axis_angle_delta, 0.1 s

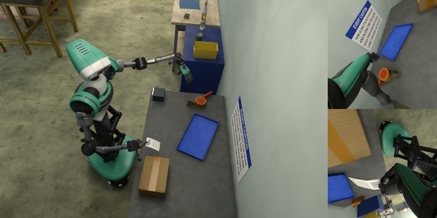R 443 -234 1009, 54 77 -35, -56 2 -83, 0, tips 15 43 123, 17 51 125, 6 45 63, -10 43 56, -22 42 51. L 614 448 1074, 6 3 -100, -71 70 -2, 96, tips 15 27 114, 21 -121 114, 4 -121 116, -13 -122 112, -28 -117 92. Base. Camera 714 -1103 2457, -11 64 -76, 98 20 3

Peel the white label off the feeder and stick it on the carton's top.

right position: 0.0 0.1 0.0; thumb: 1.1 3.7 -2.3; index: 0.9 -3.8 -2.7; middle: 0.0 0.0 0.0; ring: 0.0 0.0 0.0; little: 0.1 0.0 0.0
left position: 0.0 0.1 0.0; thumb: 0.0 0.0 -0.1; index: 0.0 0.0 0.0; middle: 0.0 0.0 0.1; ring: 0.0 0.0 0.0; little: 0.0 -0.1 -0.1
base: 1.8 -4.9 -0.5
